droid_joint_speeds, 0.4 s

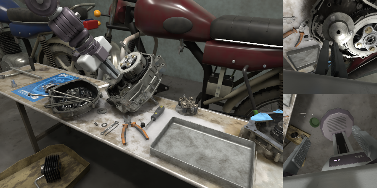R joints 139 4 -85 115 -72 47 -150, 306 43 493, 0 0 -100, 0 -100 0, 104. L joints 54 102 -97 103 -11 -7 33, 376 611 156, 59 10 -80, 63 56 54, 8. Torso joints 527. Camera 287 14 406, 25 85 -47, 96 -29 0

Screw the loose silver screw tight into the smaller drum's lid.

[0.00, 0.00, 0.00, 0.00, 0.00, 0.00, 0.00, 0.00, -0.18, 0.01, 0.06, 0.02, 0.14, -0.01, -2.07, 0.95, -0.001]
